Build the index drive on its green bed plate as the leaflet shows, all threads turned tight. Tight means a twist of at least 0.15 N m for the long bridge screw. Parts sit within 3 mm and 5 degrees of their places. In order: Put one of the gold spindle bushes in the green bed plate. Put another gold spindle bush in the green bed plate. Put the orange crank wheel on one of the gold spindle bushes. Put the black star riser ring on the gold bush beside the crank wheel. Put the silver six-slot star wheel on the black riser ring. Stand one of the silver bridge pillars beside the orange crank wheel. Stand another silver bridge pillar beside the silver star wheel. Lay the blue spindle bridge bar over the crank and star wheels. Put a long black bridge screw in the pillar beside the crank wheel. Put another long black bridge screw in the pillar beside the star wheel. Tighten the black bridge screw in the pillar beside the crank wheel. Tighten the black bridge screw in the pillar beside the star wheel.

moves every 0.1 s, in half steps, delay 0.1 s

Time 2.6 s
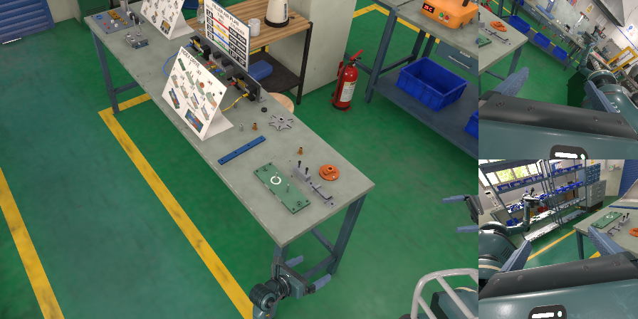C548 R681794456401513493494501600110e745855430 L562802411581522554558464427110e523855345

hold
L490506509500496502500
L474514521501488506500
L459524535502480510500
L447532544503474514500
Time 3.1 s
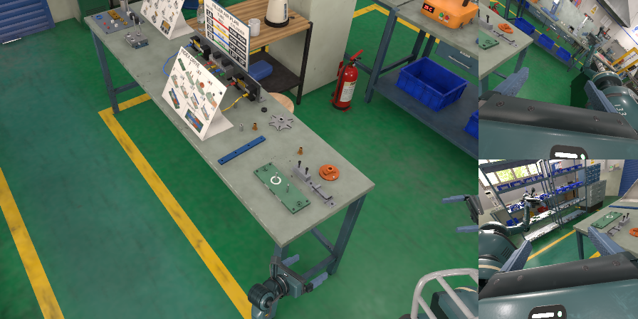C548 R681794456401513494494501600110e745855430 L557805415576524561565467432110e523855343

L438536551502470516500
L435536552502468518500
L435536552504468517500
L435538552504468517500
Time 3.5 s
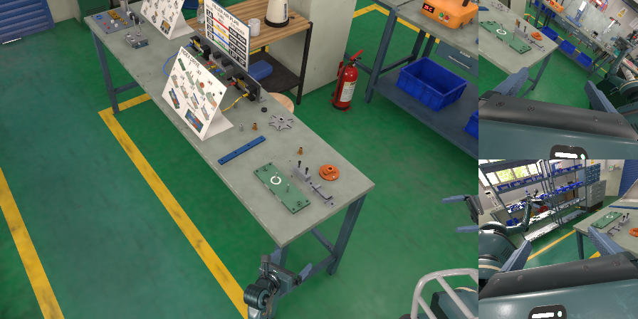C548 R681794456401513494494501600110e745855430 L544812426557531576582478447110e522855340

L435538552504468516500e503508497
L435536552504468516500e504510501
L435534552504468516500e505508503
L434534550504470517500
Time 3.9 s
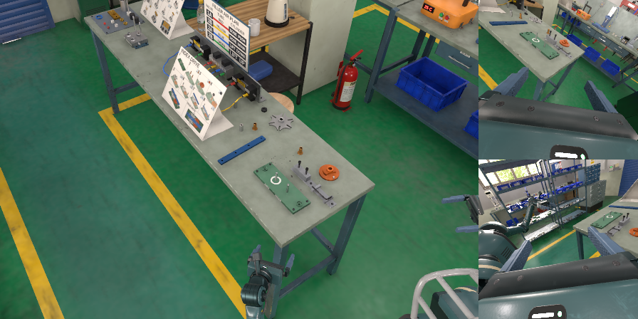C548 R681794457401513494494501600110e745855430 L530820437534534588594489468110e523857340

L441530544504472516500
L452526537503476512500
L465518525502482508500
L477512516501490506500
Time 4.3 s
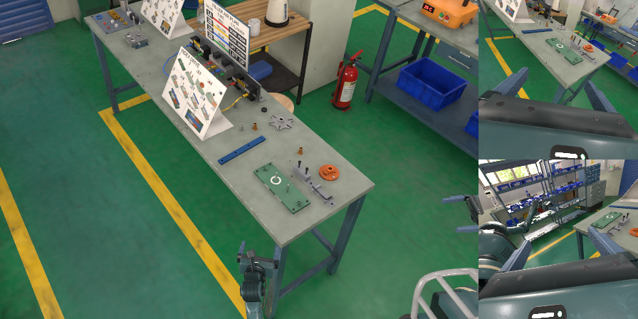C548 R681794457401513494494501600110e745855430 L519826445516534593599499484110e524858341

L489506507500494502500
L497502503
L500500500
hold
hold
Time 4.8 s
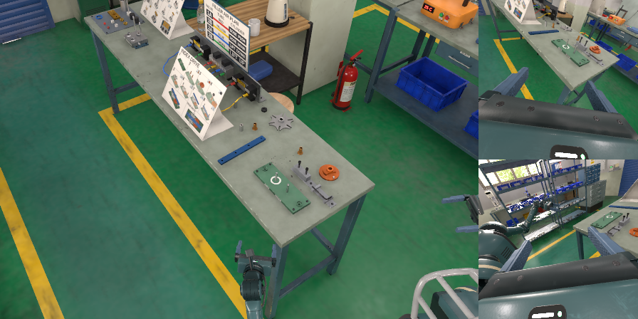C548 R681794457401513494494501600110e745855430 L518827446513534593599500486110e524858341

R500496500 L500496500
R500488500e500490500 L500488500e500490502
R500478500e500478500 L500478500e500480502
R500468500e500468500 L500468500e500468500
R500460500e502458500 L500460500e500460500
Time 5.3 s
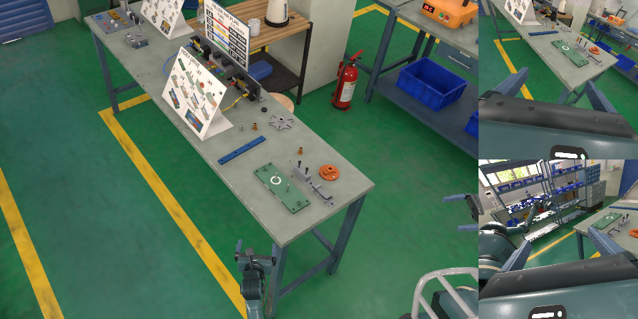C548 R681791457401513494494501600110e745850430 L518823446513534593599500486110e524854341

R500450500e502450501 L500448500e499452502
R500450500e502450501 L500450500e499454502
R500452500e502454501 L502454500e499456502
R500460500e500460500 L500460500e500460500
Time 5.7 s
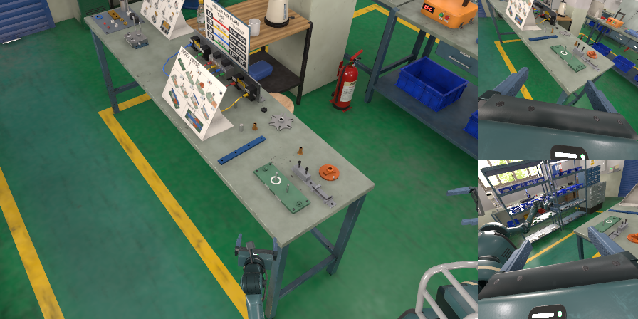C548 R681780457401513494494501600110e746840430 L518813446513534593599500486110e523844342

R500460500e498462500 L500460500e500460500
R500462500e498462500 L500462500e501460498
R500460500e500460500 L500460500e500458500
R500462500e500462498 L500460500e500460500
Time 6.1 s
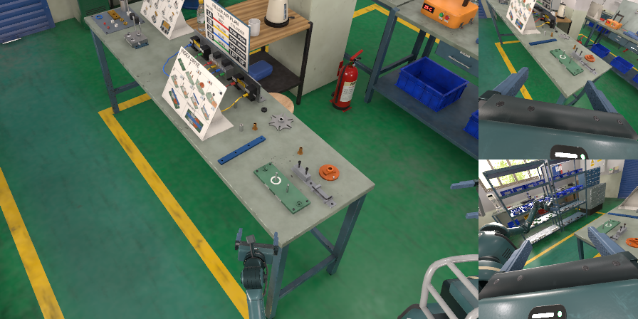C548 R681772457401513493494501600110e745831430 L518804446513534593599500486110e524835342

R500458500e500458500 L500458500e500458500
R500458500e500458500 L500456500e500458500
R500456500e500456500 L500456500e500458500
R500458500e500458500 L500458500e500458500
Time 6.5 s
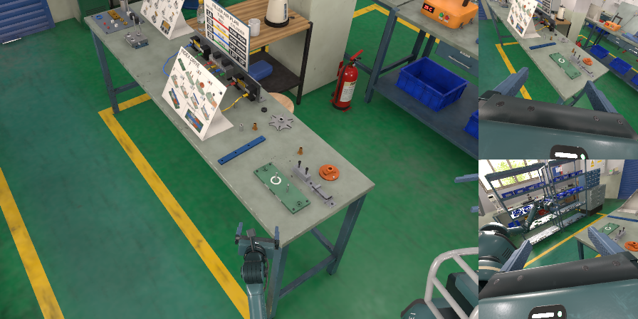C548 R681763457401513494494501600110e746822430 L518795446513534593599500486110e523826342

R500458500e500458500 L500460500e500458500
R500460500e500460500 L500460500e500460498
R500460500e500460500 L500460500e500460500
R500462500e500462500 L500460500e500460500
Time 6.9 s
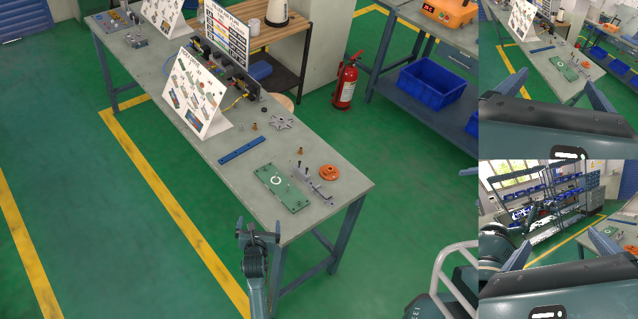C548 R681754457401513494494501600110e746813430 L518786446513534593599500486110e523817342

R500462500e500462500 L500460500e500462500
R500462500e500462500 L500462500e500462500
R500464500e498466499 L500466500e501464498
R500472500e493472498 L500474500e503468495
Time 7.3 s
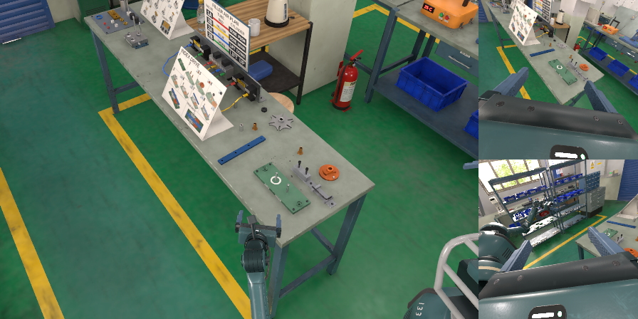C548 R681746457401513494494501600110e746805430 L518778446513534593599500486110e524809342

R500486500e495486497 L500486500e503480495
hold
L500500500
R500498500
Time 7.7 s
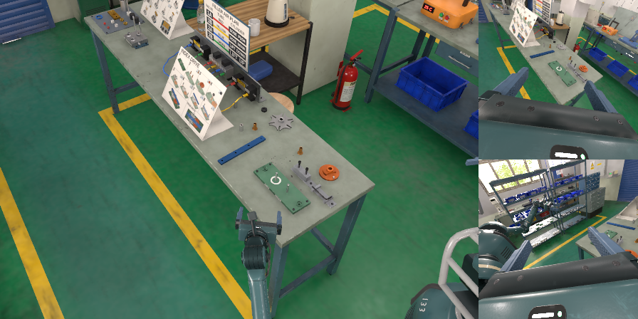C548 R681743456401513494494501600110e745804430 L518776446513534593599500486110e524807341

hold
hold
hold
B503503499
B507507497
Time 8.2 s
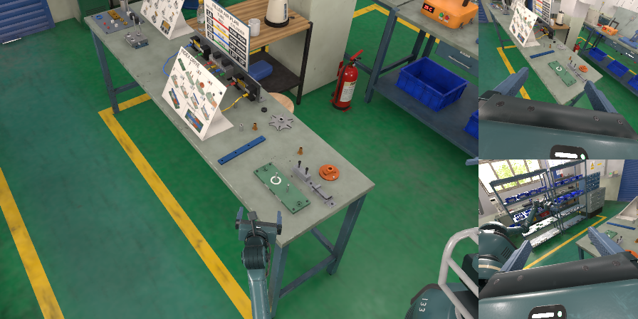C548 R681743456401513494494501600110e744803430 L518775446513534593599500486110e523807341

B511512496
B514516495
B517520493
B521524491
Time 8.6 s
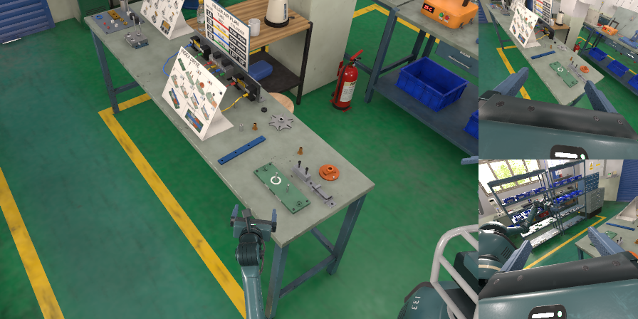C548 R675743458401513495495501600110e737803430 L512775450514534593599500485110e515807345

B524527490
B527530489
B529532489
B531534488
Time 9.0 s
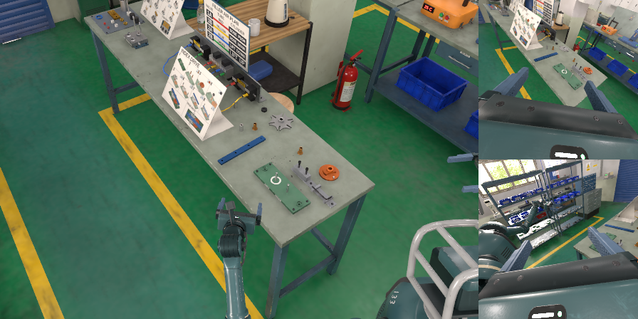C548 R663743460401513498498501600110e724803431 L500775457517534592598500482110e499807353

B533536487
B534537486
B535538486
B535538486
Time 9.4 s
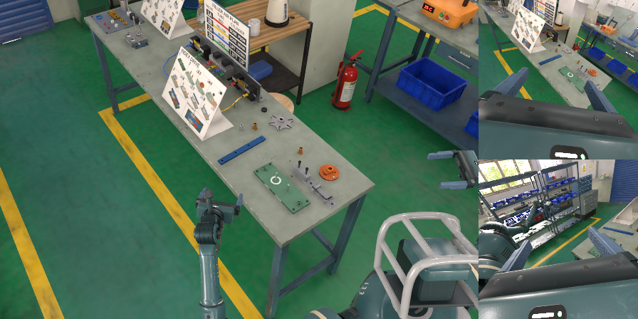C548 R647743464401513502502501600110e706803432 L484775467521534592598500478110e478807363

B535538487
B534537487
B533536487
B531535487
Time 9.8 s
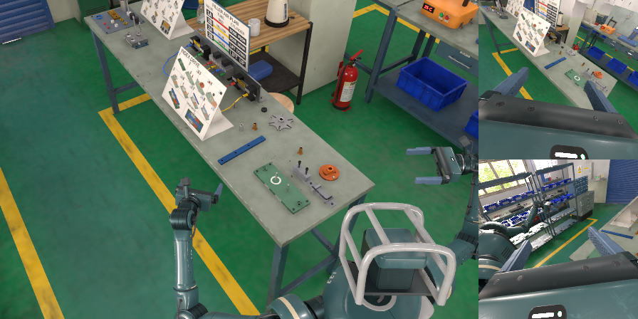C548 R630743469401513506506501600110e689803435 L467775479524534591597500474110e458807375

B529533488
B527530489
B524527490
B521523492
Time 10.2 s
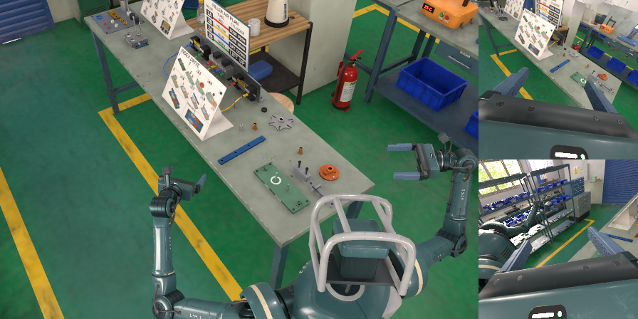C548 R617743473401513509509501600110e674803437 L454775489527534590596500471110e442807385

B518520493
B515516494
B511512495
B507508497
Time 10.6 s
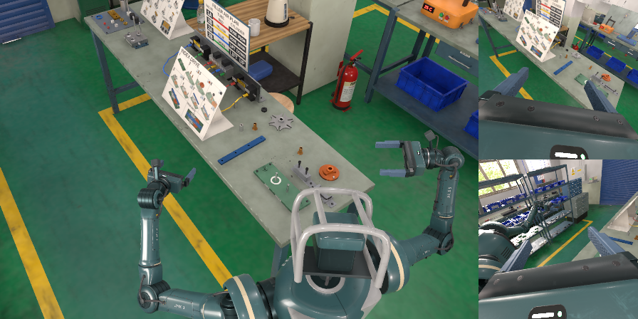C548 R609743476401513511511501599110e667803438 L446775495529534589595500469110e433807391

B503504499
B503503499
B508506497
B515511495
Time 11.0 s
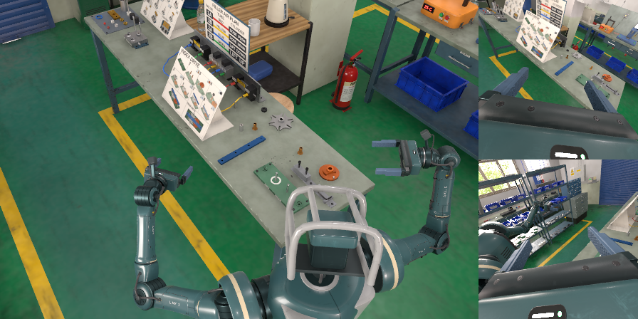C548 R607743477401513512512501599110e664803439 L445775497530534589595500468110e431807393

B521516492
B527520490
B533525488
B538528486
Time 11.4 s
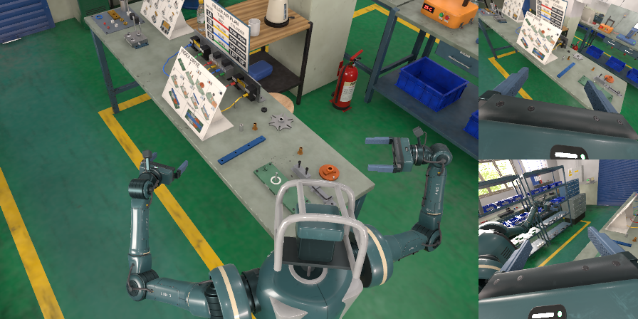C548 R600743482402513514514501599110e655803444 L438775506532534588594500466110e420807404

B543531484
B546533483
B548535483
B549537482
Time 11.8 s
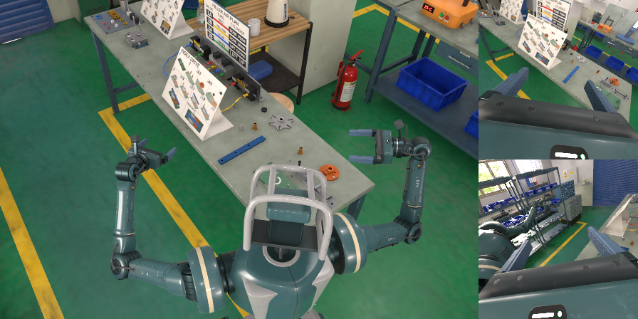C548 R586743493403513519519501598110e639803452 L426775525536534587592500462110e402807424

B550537481
B550537481
B549536482
B547534483
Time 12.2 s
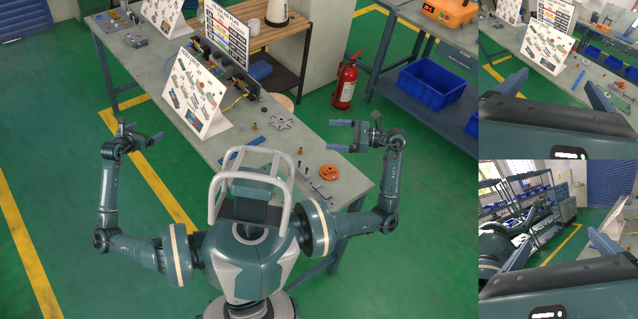C548 R570743506404513524525501597110e621803462 L412775547541534585590500457110e383807448

B543532484
B540529485
B535526487
B530522489
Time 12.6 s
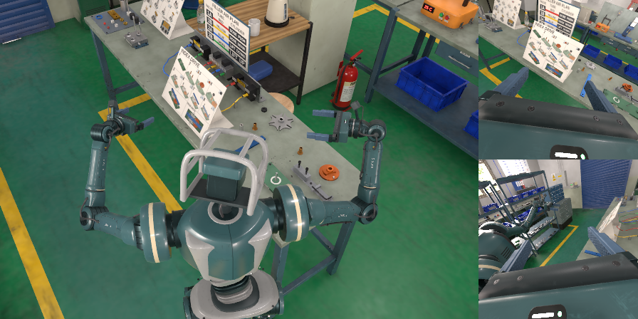C548 R558743518405513529529501596110e607803472 L402775566545534583588500452110e369807467

B524518491
B518514493
B512509496
hold
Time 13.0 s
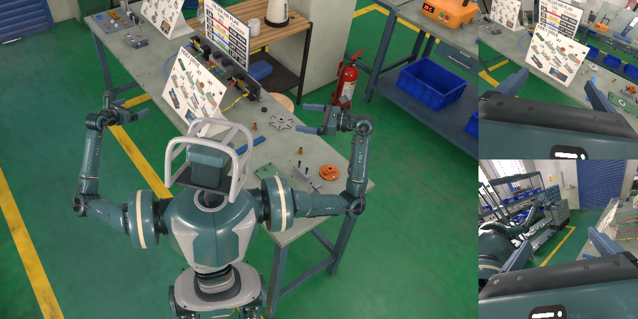C548 R552743525406513531531501595110e601803476 L397775577547534581587500450110e362807477

hold
hold
hold
hold
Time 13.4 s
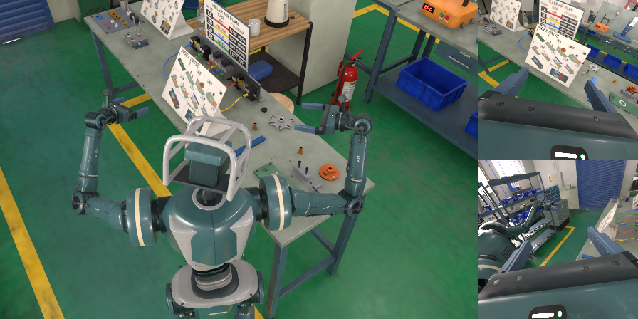C548 R552743525406513531531501595110e601803476 L397775577547534581587500450110e362807477

hold
hold
hold
B500500497
B501501490
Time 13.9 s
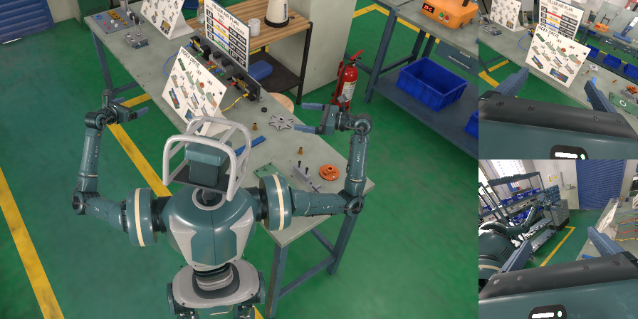C548 R551743525406513531532501595110e601803476 L396775577547534581587500450110e362807477

B502503482
B503504474
B504505466
B504506459
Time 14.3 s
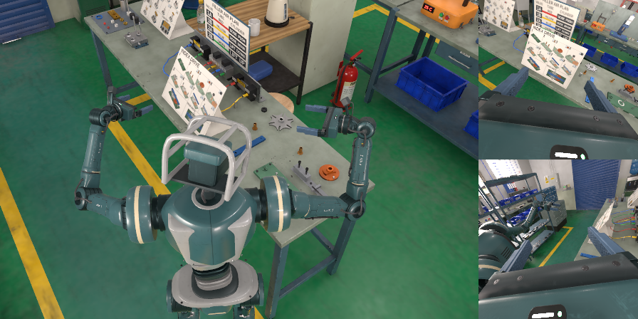C548 R555743521408513537537501593110e602803468 L404775583552534578584500445110e364807487

B505507452
B506507446
B507508440
B507509434
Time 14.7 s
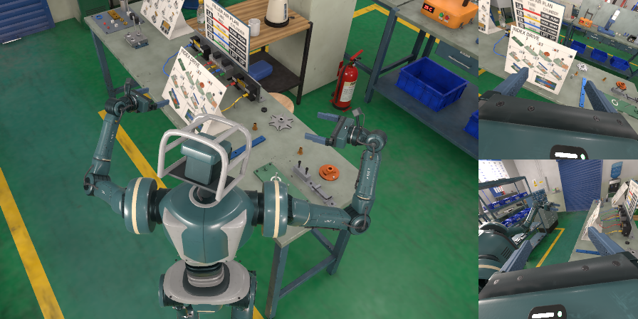C548 R564743511414513550551501586110e602803450 L424775594563534570574500433110e371807506

B508510429
B508510425
B509510422
B509511419
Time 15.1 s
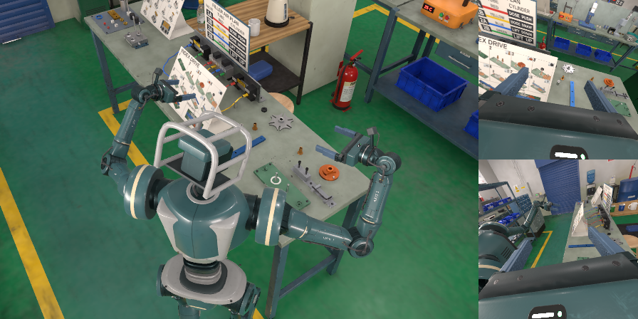C548 R574743494427513567568501573110e598803426 L455775605576534555559500419110e385807531

B509511417
B509511416
B510511415
B510512415
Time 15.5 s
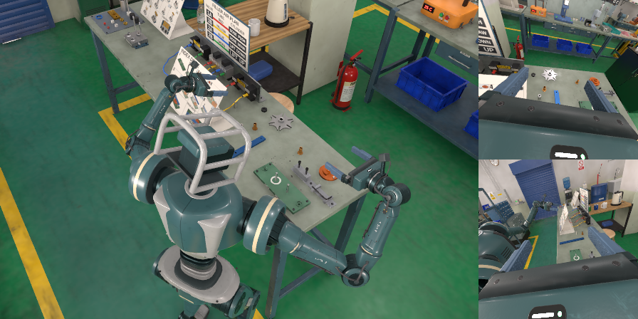C548 R581743472446513583584501554110e588803400 L492775609587534534537500407110e407807555

B509512416
B509511418
B509510421
B509510423
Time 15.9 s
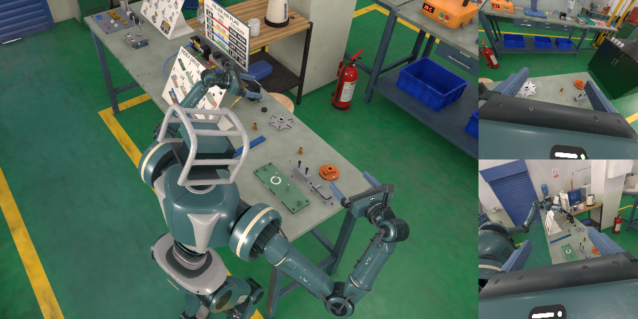C548 R582743449468513594595501532110e571803378 L530775604593534512513500401110e433806572

B508510427
B507509432
B507509437
B506508443
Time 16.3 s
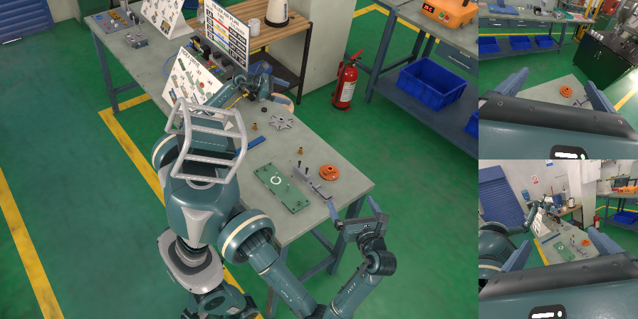C548 R579743429489513599599501511110e553803363 L560775592594534492491500400110e458807581

B506507449
B505506456
B504505463
B503504471
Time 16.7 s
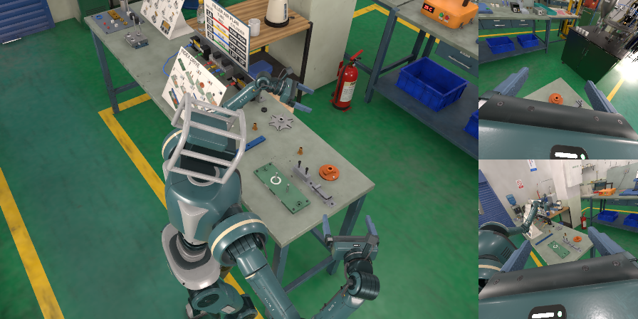C548 R574743417503513599600501497110e540803355 L580775580591534478477500403110e476807584

B502503479
B501502486
hold
hold
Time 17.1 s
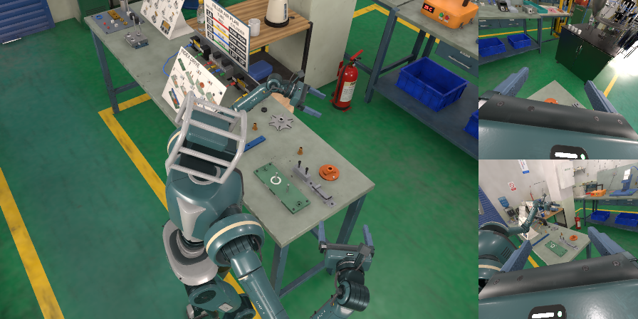C548 R571743412509513599600501491110e535803353 L586775575590534473471500404110e481807585

hold
hold
hold
L490516517501498506481
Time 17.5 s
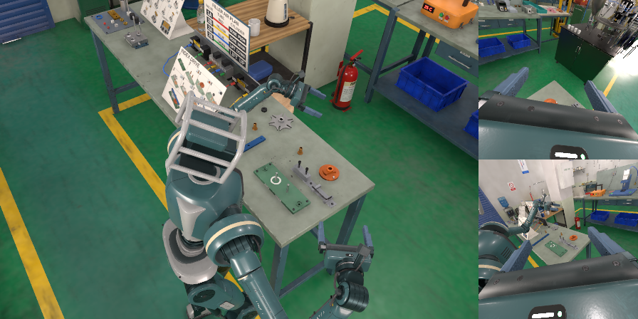C548 R571743412509513599600501491110e535803353 L586775575590534473472500404110e481807585

L476532535503496512460
L464548554504492517460
L458560564505490521460
L458574564505492521463
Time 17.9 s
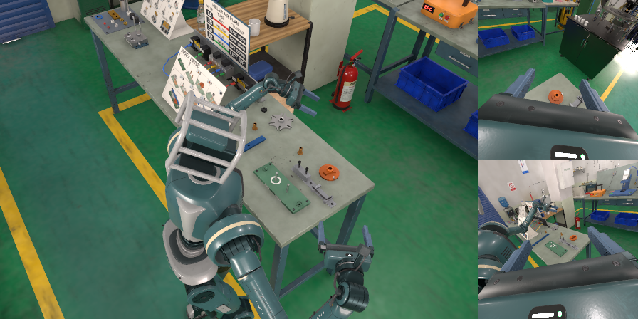C548 R571743412509513599600501491110e535803353 L580785585587545479477500403079e473806588

L461582557503492520466
L469592547504494516500
L476596535503496512483e463524493
L487602522502496508500e471534485
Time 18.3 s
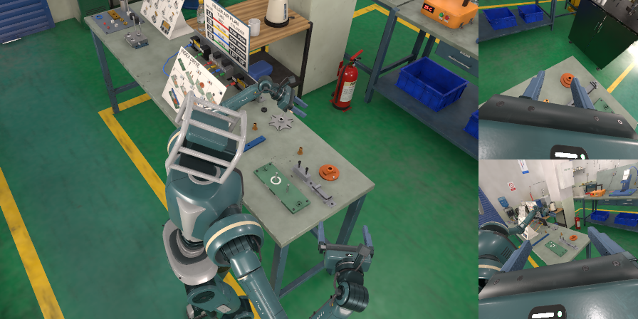C548 R571743412509513599600501491110e535803353 L573804595582556484481500402044e464809588

L494604510501498504500
L499606502
L500604500
L500604500
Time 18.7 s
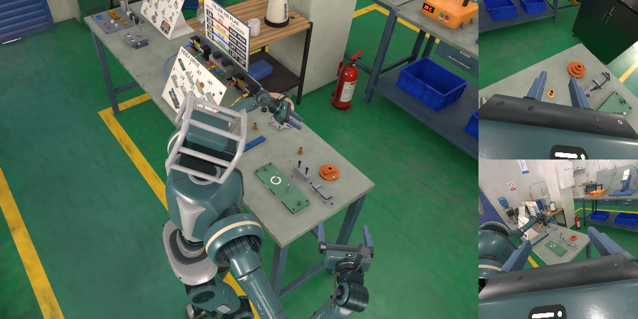C548 R571743412509513599600501491110e535803353 L572826596581557484481500402044e459816584

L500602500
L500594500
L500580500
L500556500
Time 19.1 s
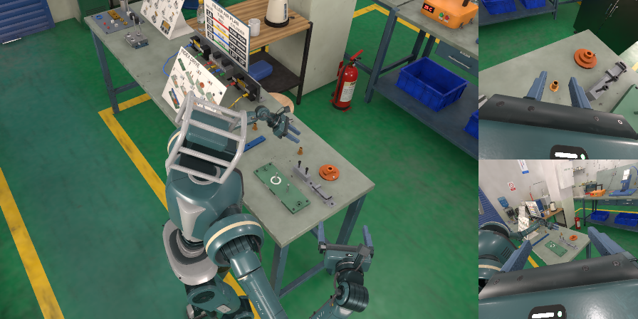C548 R571743412509513599600501491110e535803353 L572846596581557484482499402044e458823579

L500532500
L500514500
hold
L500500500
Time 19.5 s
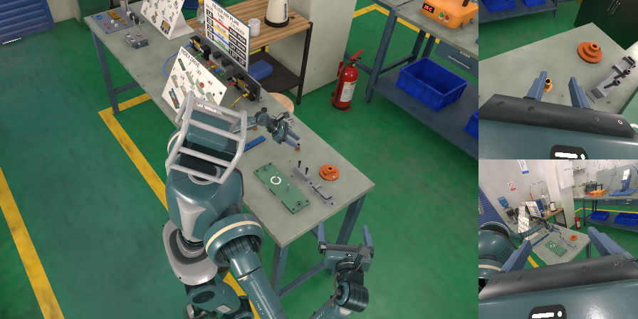C548 R571743412509513599600501491110e535803353 L572850596581557485482500402044e458824578

hold
L499500502
L490498519500500502500
L484498535e499496504
